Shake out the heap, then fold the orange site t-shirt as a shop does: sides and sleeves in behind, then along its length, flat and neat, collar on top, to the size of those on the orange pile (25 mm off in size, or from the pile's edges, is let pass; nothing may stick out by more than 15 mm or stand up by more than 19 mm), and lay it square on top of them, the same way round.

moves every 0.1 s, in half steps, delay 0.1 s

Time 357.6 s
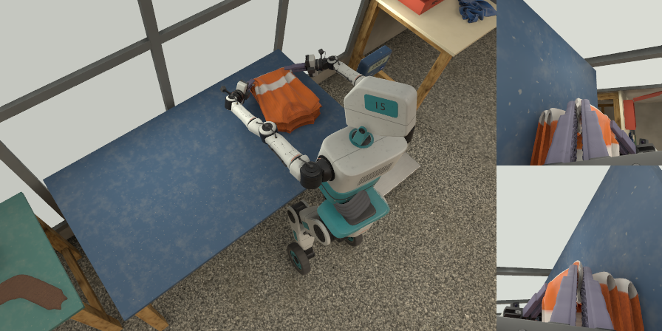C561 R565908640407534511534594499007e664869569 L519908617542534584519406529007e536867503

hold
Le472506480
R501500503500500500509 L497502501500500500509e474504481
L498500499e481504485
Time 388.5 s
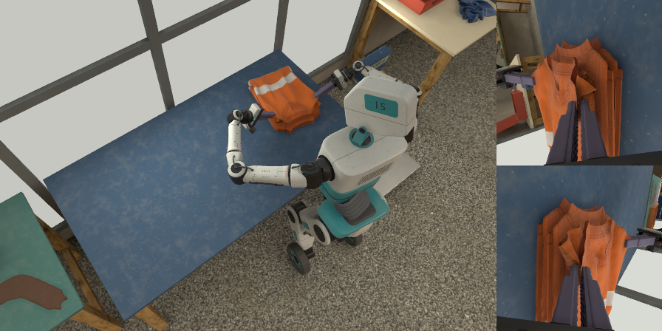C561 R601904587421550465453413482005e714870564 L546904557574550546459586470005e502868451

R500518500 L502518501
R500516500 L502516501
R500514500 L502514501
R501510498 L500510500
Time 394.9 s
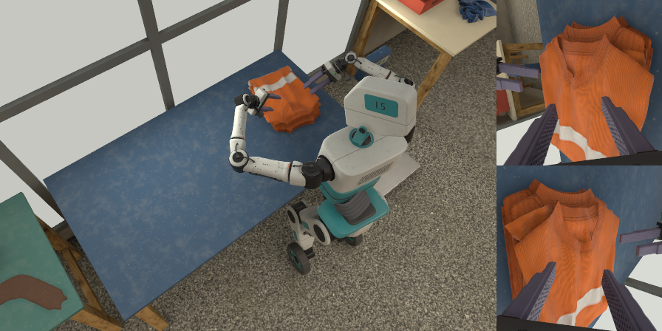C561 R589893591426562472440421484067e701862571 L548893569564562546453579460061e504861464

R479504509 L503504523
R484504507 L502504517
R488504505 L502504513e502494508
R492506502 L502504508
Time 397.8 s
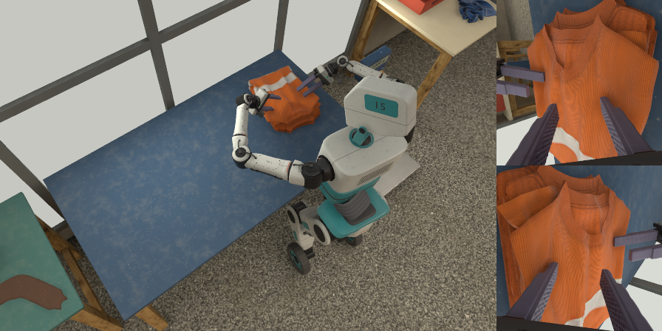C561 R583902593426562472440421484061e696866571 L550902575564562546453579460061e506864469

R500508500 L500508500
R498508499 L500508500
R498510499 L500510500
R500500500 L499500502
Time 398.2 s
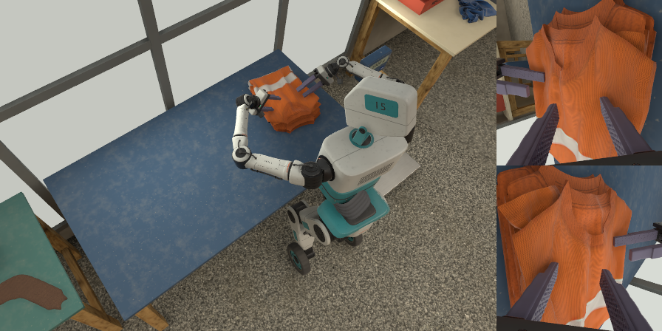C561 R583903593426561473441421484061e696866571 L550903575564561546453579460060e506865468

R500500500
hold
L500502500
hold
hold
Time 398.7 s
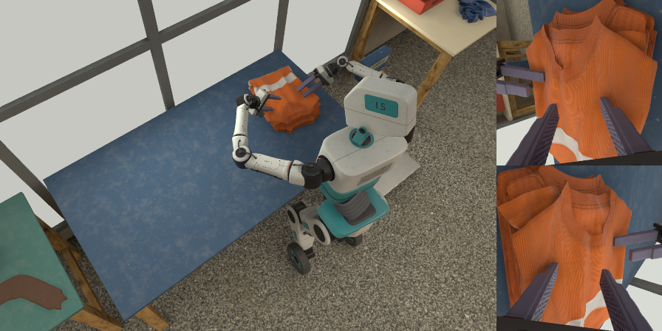C561 R583902593426562472440421484061e696866571 L550903575564562546453579460061e506864469

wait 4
R501502498 L501502498
R503502495 L503502495
R505502491 L505502491
R505502487 L506502490
R505502487 L507502488
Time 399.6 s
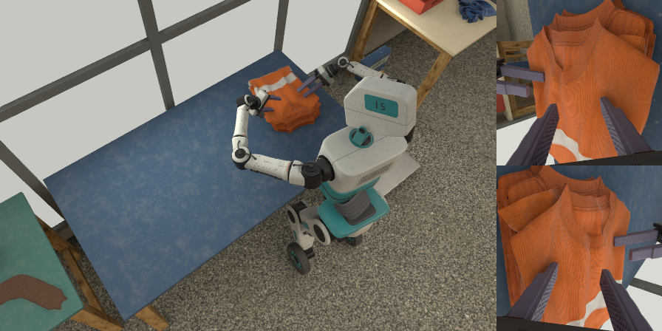C561 R584902591426562473440421484061e698866571 L550903573564562546453579460061e506864467

R507502488 L507502488
R507502488 L507502488
R507502488 L509502489
R505502487 L507502488
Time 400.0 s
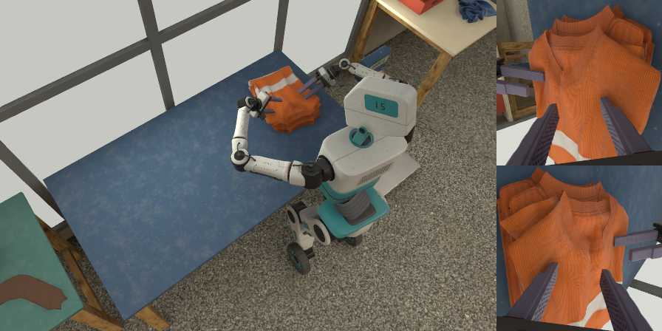C561 R585903589426562473441421484061e700866570 L552903571564562547453579460061e505864465

R507502488 L507502488
R507502488 L507502488
R507502488 L510502487
R504502489 L507502488
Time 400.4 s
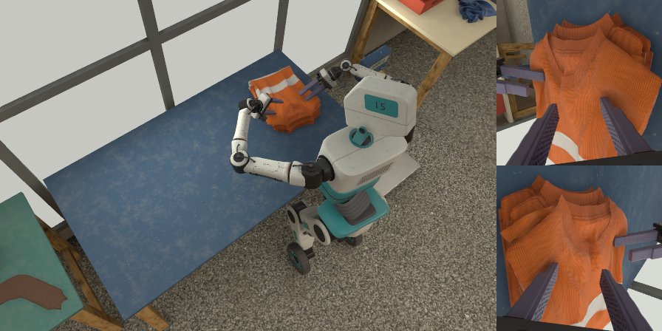C561 R586903586426562473441421484061e702866569 L553903569564562547453579460061e504864462

R505502491 L506502490
R504502493
hold
hold
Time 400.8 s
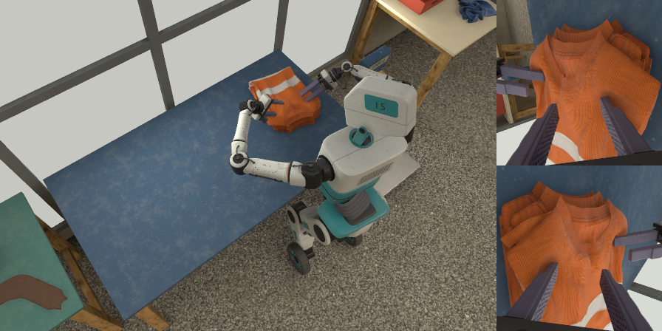C561 R587902585426562473441421484061e703866569 L553903567564562546453579460060e504864461

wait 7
R500496500 L503496499
R500490500 L501490498
R501486498 L501486498
R501484498 L500484500
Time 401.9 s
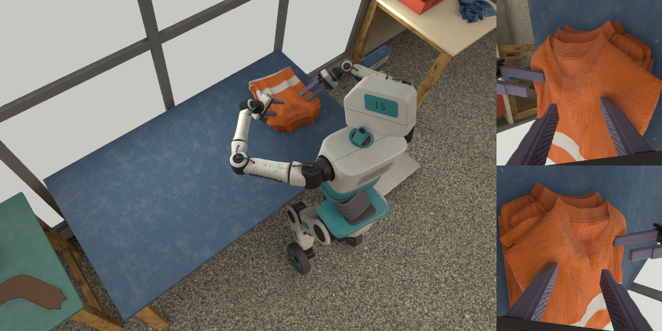C561 R587901585426562472440421484062e703865569 L554901567564562546453579460061e503864461

R502482501 L498482499
R501482503 L498482499
R502484501 L499482497
R504486500 L497484496499498497500
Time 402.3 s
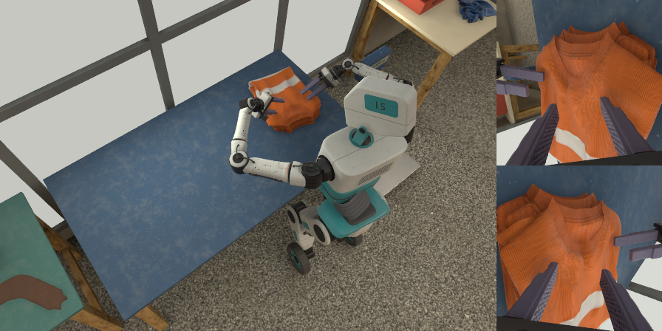C561 R587897585426562472440421484062e704864569 L554897567564562546453579460061e503862461

R504486500 L497488496
R507488499 L497490494
R512492500501502503500 L494490490503500499500
R517492498500502504503 L493492484504498497503
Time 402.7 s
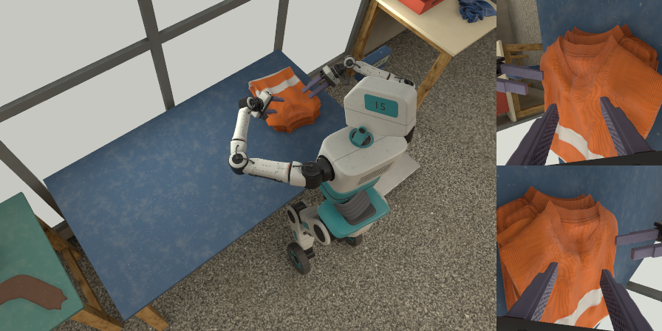C561 R589895585426561473441421484062e706863569 L553895565564561547455579459061e502862459

R524492498 L489494478
R531494499499502502505 L487492474501498498505
R536494497498502503500 L484492471502498497500
R539494496498502503507 L484494468
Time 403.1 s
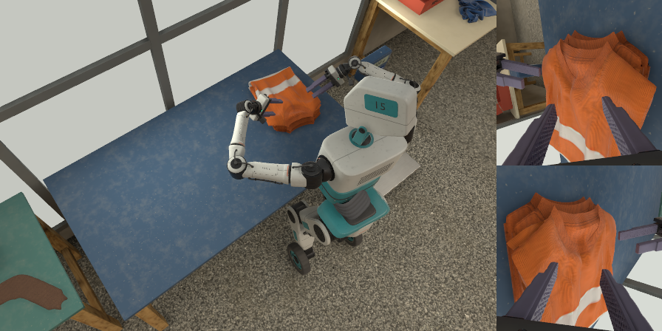C561 R596893584424559474443419486067e713863567 L550893559564559549457581460066e501862452

R539494496498500503500 L484496468502500497500
R537496495498500503500 L485496466502500497504
R535498495498502503500 L485498469502498497500
R532500495499502502503 L487498470502498497500
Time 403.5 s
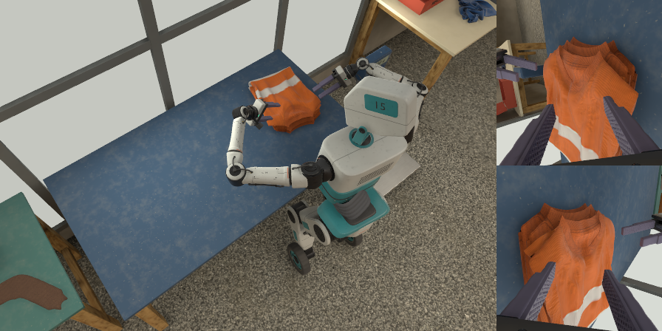C561 R604892583422557474444418487069e721863563 L546892552565556551459582461070e500861443

R530500496498502503500 L489500471502498497500
R528500495 L490502474501498498504
R527504492499502502500 L491502475501498498500
R526504494499502502504 L491504475502500497500
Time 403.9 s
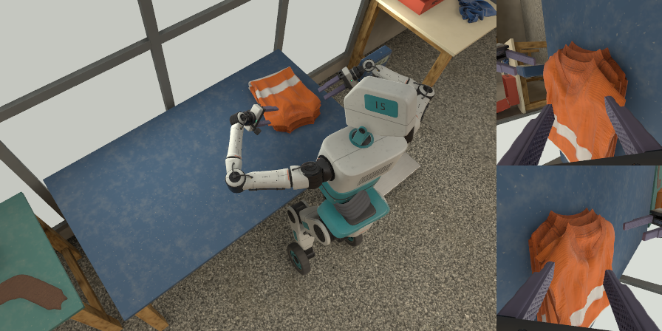C561 R610893582420555475446417489072e727862559 L544892546565555553461584461074e500861436

R525506493498500503500 L490508476502498497500
R524508495498500503500 L492508477501498498503
R524510495498502503500 L493508475499500497500
R522508494 L492508477501500498500
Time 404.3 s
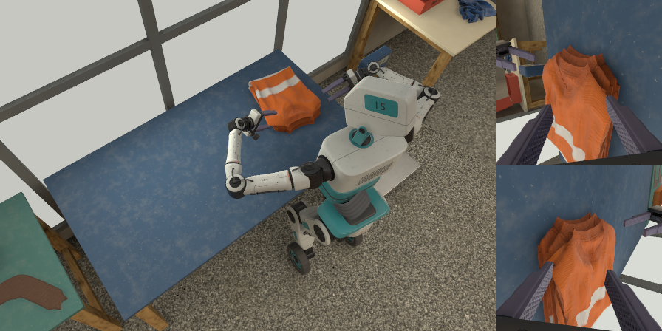C561 R616894581419553475448415490076e732862555 L542894541566553554464585462077e500860430

R520510493497502501500 L494510478502498497500
R518510492497502501503 L495510481
R517510494 L495510484
R516508495499500502504 L495508484501498498503
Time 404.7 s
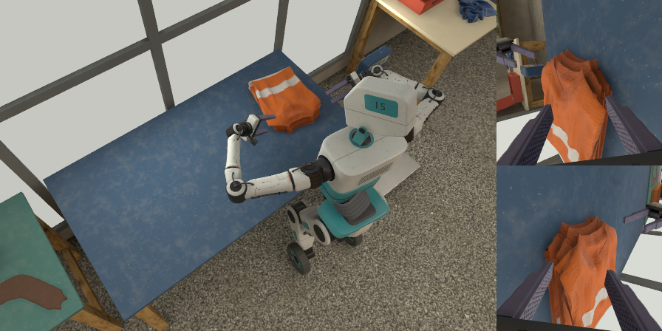C561 R620896579418552475449415492079e736861552 L541896537566551555465586462077e501860425

R515508494 L495508484
R510508494499500502500 L496508486
R506506497
R503502499
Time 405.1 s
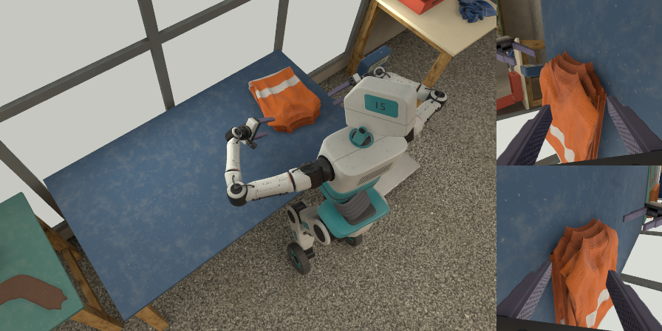C561 R622898578417550475450414493080e738860550 L540898534566550556466586462080e501859422

L500500500
hold
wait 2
R497506505502498501500 L498506503501502498500
R493514508502496501497 L497514510501506498497
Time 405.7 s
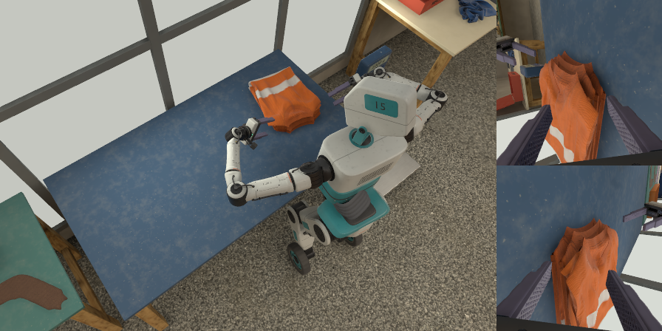C561 R622898579417550475450414492080e737861550 L540898534566550556466586462080e501859422

R490518510502492501500 L498518512502508501500
R490520513502492501500e479510518 L497520514501508503500e496508528
R489520512502492501500 L496520516502510501500
R487520511502490501497 L495520518502510501496
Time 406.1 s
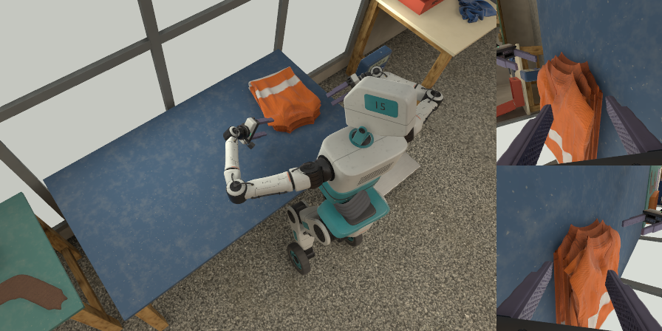C561 R620902581418550471451414489077e733863554 L539902537569550552464587465077e501862428

R487520511502488501500 L497520517502510501500
R487518511502490501500 L499518518502510501500
R484516512503494499500 L500516521501508503500
R482514511503496499500 L499516522
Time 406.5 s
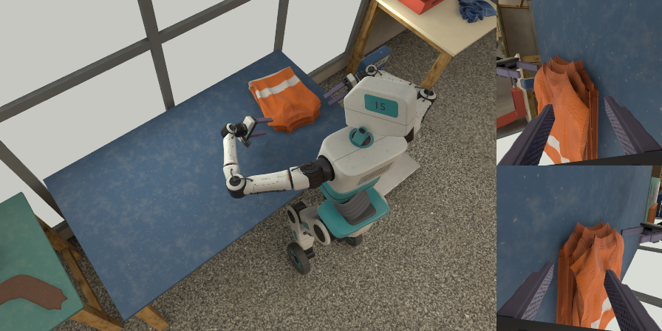C561 R617906583420550465453413484074e727867558 L539906541573549547461587470073e501866436

R480514512 L500514525
R478514511500500500496 L502512524500500500497
R478510506 L505508524
R480506503 L510506519
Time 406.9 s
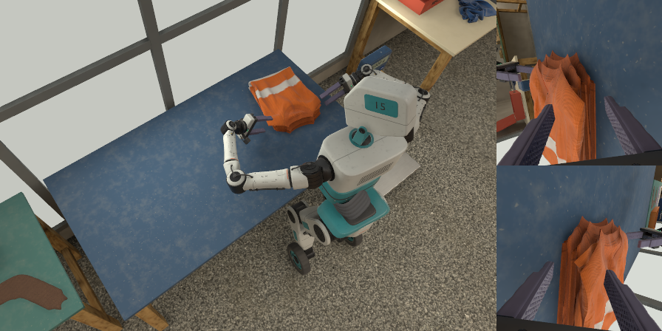C561 R613909586421550464453413482073e722870560 L539909546574550546460587470073e501868442

R483502497 L512504516
R485500494 L514500512
R485500494 L513498510
R486500492 L514500508
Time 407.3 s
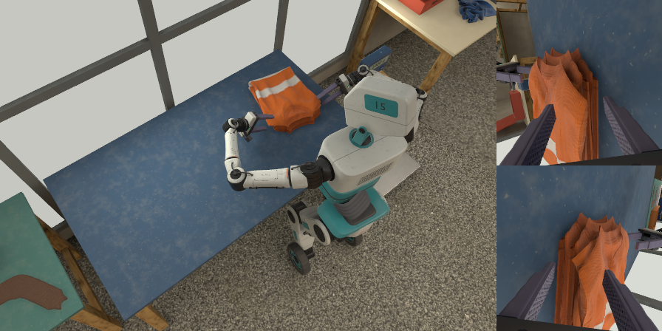C561 R609909585421550465453413483070e720870561 L542909549573550546460587470070e502869444

R486500492 L517500507
R486500492 L517500507
R488500493 L514500508
R490500494 L510500506
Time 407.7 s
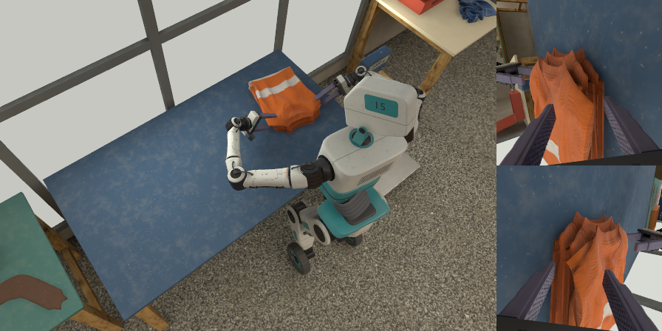C561 R606909583421550465453413483070e719871561 L545909551573550546460587470070e502869445

L507500504
L502500501
hold
hold
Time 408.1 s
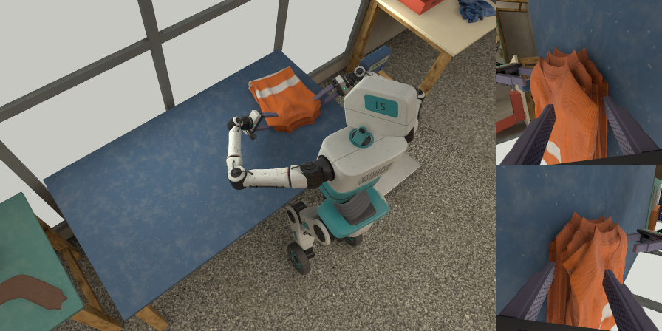C561 R605909583421550465453413482070e718871562 L546909552573550546460587470070e502870446

hold
L500500500
R498500499 L502500501
R495500497 L503500502
R493500496 L505500503
R495500497 L505500503
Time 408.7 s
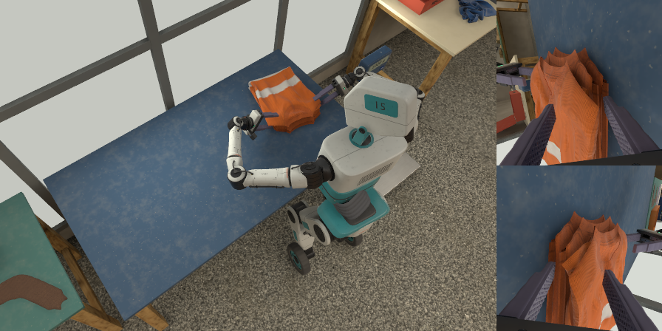C561 R604909582421550465453413483070e718871562 L547909552573550546460587470070e502870446

R497500498 L505500503
R495500497 L505500503
R495500497 L505500503
R495500497 L505500503
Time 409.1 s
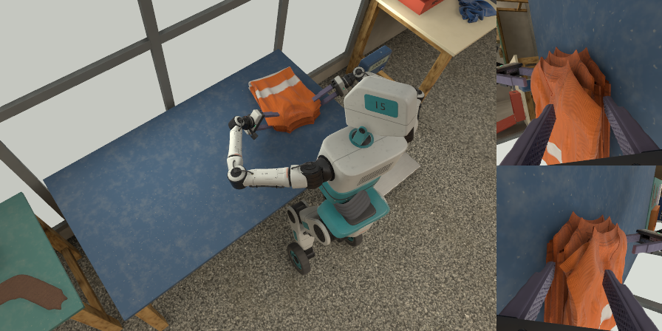C561 R603909582421550465453414483070e718871562 L548909553573550546460587470070e502870447

R495498497 L505500503
R493498496 L507498504
R500500500500500500500 L500500500500500500500
hold
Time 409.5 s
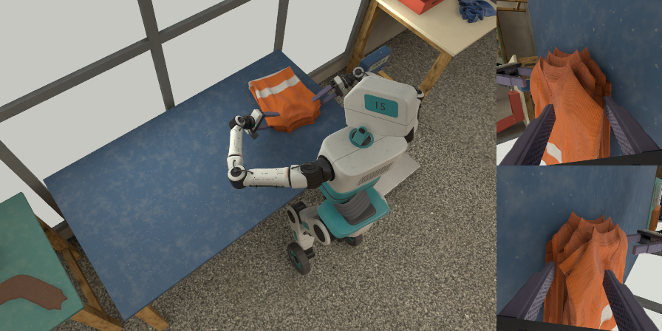C561 R603909582421551465452414482070e717871562 L548909553573551546459586470070e502870447

L500500500501500498500
hold
hold
hold
R503494499499500502500 L501494498
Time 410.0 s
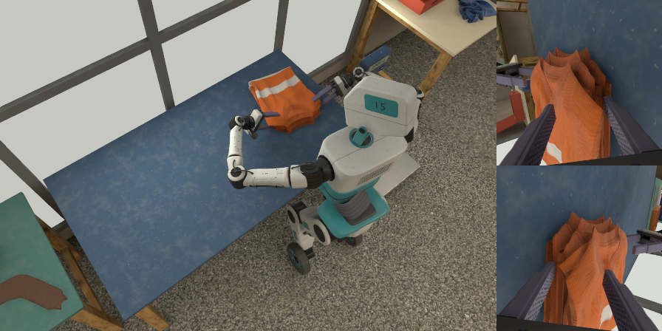C561 R603909582421551465453414482070e717871562 L548910553573550546460587470070e502870447

R504490497498500503500 L502490497
R502486497 L502486497502500501500
R500486496500500500497 L501486498502500501497
R502488497 L500488500
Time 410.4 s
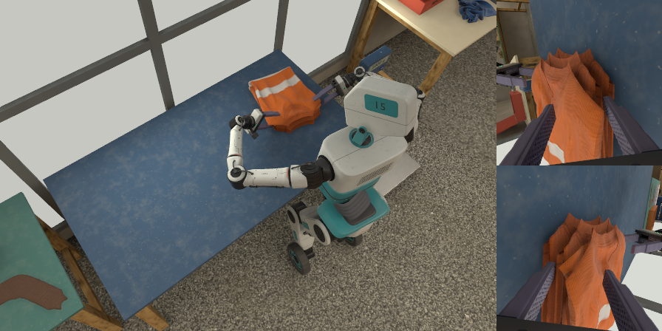C561 R604907581421550465453413483070e719871562 L548907552573550547459586471070e502869446

R502490497500500500494 L500490500501500498494
R501492498 L500492500
R498494499499500502497 L502494501500500500496
R497494498 L503494502
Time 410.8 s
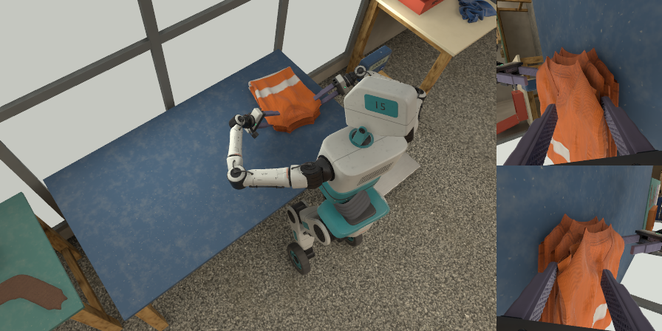C561 R604905581420549465454413483061e719870562 L548905552573550547460587471061e502868446

R497494498500500500496 L503494502500500500496
R497494498 L503494502
R497496498500500500495 L503494502500500500495
R497494498 L503494502
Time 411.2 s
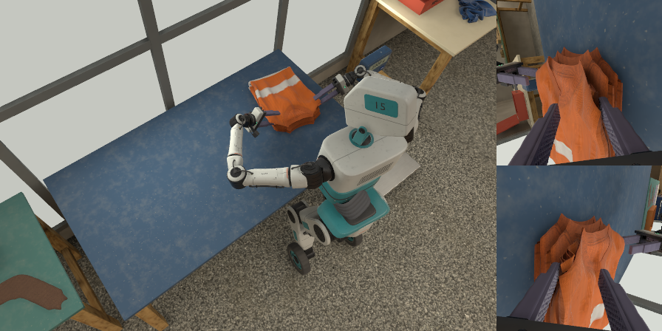C561 R603904580420549465454413483052e719870562 L549904553573550547460587471052e502868446

R497494498500500500495 L503494502500500500495
R497494498 L503494502
R497494498 L503494502
hold
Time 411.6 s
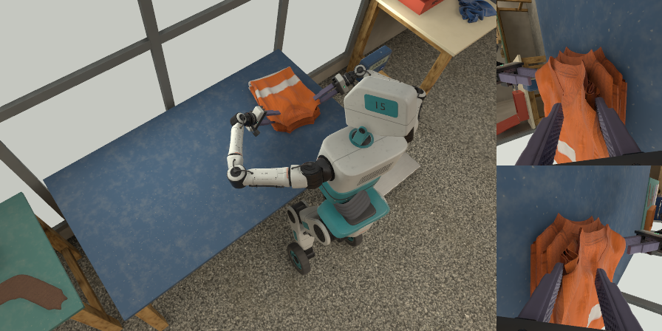C561 R602903580421549465454413483047e719869562 L550902553573550547460587471047e501868446

R498498499
R500500500500500500495 L500500500500500500495
hold
R502500501 L498502499
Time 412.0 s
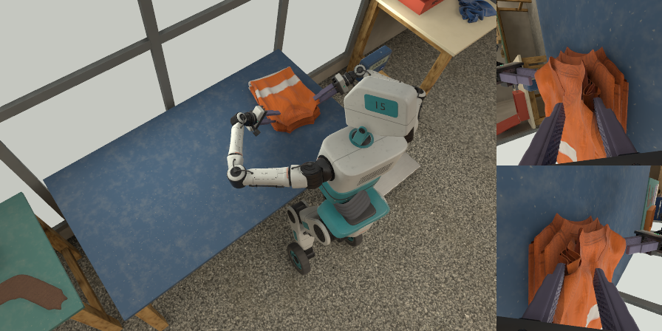C561 R602902580421549465454413483042e718869562 L550902553573550547460587471042e501868446

hold
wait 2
R500500500500500500494 L500500500500500500494
R501504498 L500502500
R501506498501500498488 L500504500498502499488
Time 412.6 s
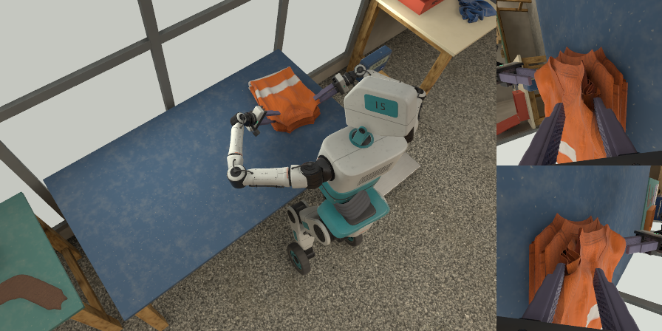C561 R602903580421549465454413483042e719869562 L550903553573550547460587471042e502868446

R503508499 L500506500
R503506502500498500488 L498506499500500500494
R503506502 L497506496
R502506501500500500493 L497506496500500500494
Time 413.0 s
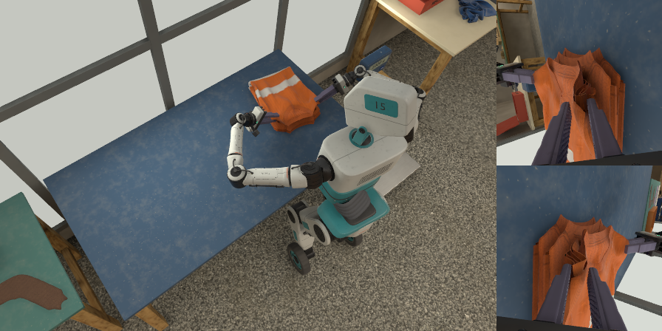C561 R603904580421550464453413482024e719870562 L549904553574550546460587470024e502868447

R503506499 L497506498
R504506500500500500494 L497506498500500500494
R503506502 L498506499
R503506502500500500494 L498506499500500500494
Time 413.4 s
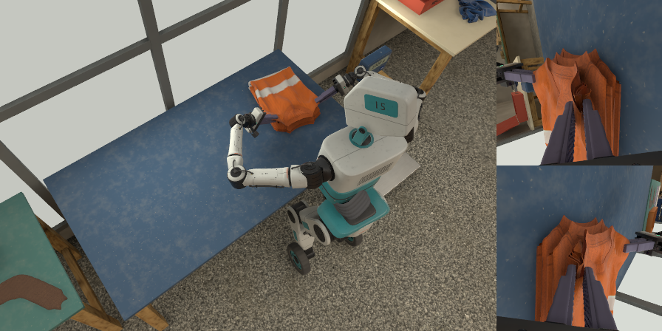C561 R604905580421550464453413482012e719870562 L549905552574550546460587471012e502869446

R502506501500500500494 L497506498500500500494
R502506501 L497506498
hold
hold
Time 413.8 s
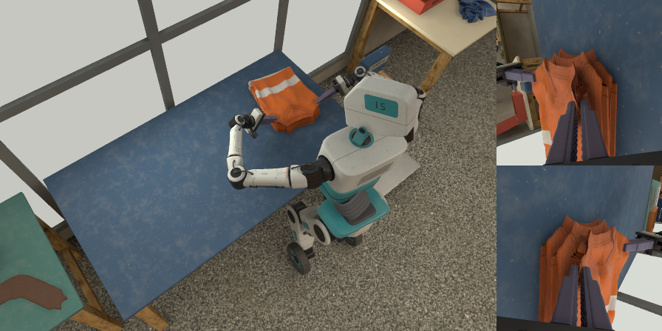C561 R604907580421550464453413482005e719870561 L548906552574550546460587471006e502869446

R502500501500500500490
hold
R500500500
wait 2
R500498500 L500498500
R499492502497502501500 L500494500499498497500
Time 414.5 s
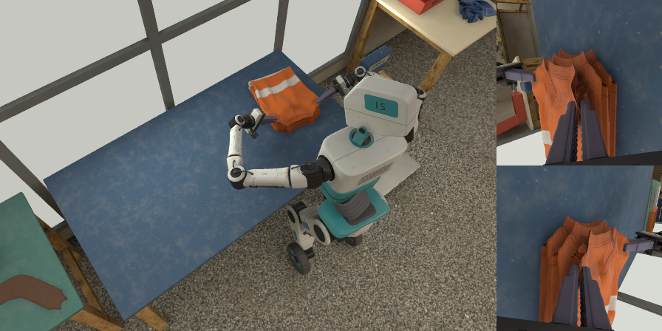C561 R604907580421550464453413482004e719870561 L548906552574550546460587471006e502869446

R501486503495502502500 L497488501498498495500
R501482503492504502500 L497482501498498492500
R500476504489504503500 L496476503496496491500
R500472504489504503500 L496470503497494489500
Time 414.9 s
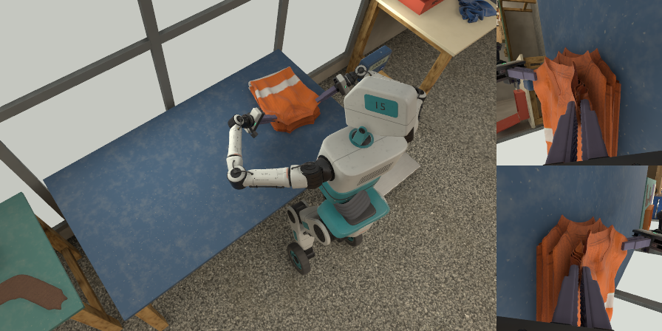C561 R604903581420547464454412488004e720870561 L548903552575547546464588469006e502869446

R499468506488504505500 L495466504498494487500
R499466506485506506500 L495466504497496485500
R499466506484506505500 L495466504495496484500
R500466504484506505500 L496466503495496484500
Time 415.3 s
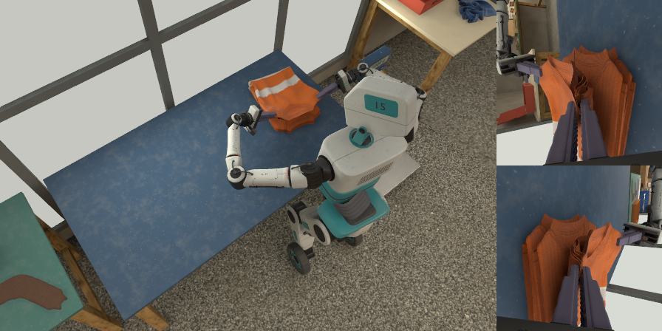C561 R604896582417541462457410498004e720870561 L547896553578540548475590465006e502868446

R500466504485504506500 L496466503497496485500
R502470505488504505500 L496470503498496487500
R500474504488502505500 L496474503497496489500
R500478504491502504500 L496478503498496492500
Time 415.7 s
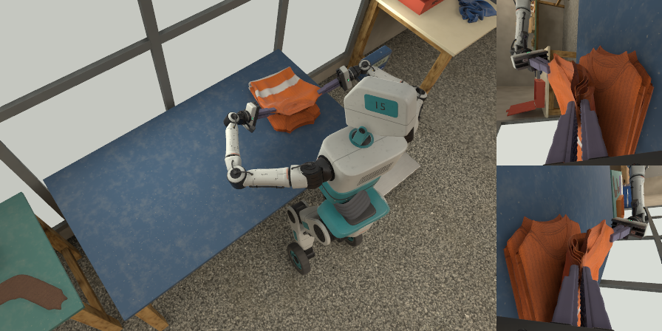C561 R604889583414534461460409509004e720869561 L546889554580534550485591462006e501868445

R498484503494502503500 L496484503499498493500
R499492502497502501500 L499492502
hold
hold
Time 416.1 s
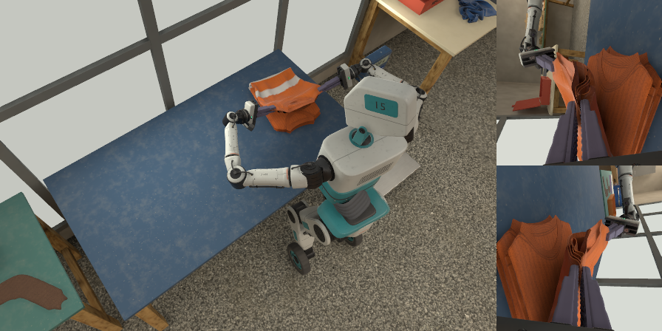C561 R604886584413531461462409513004e720869561 L546886554581531551490592461006e502868446

hold
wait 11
R501490503494502499500 L497492501496498495500e497490501
R500482504489502499500e497488505 L496484503493498492500
R500480504487502499500 L495478504491498491500
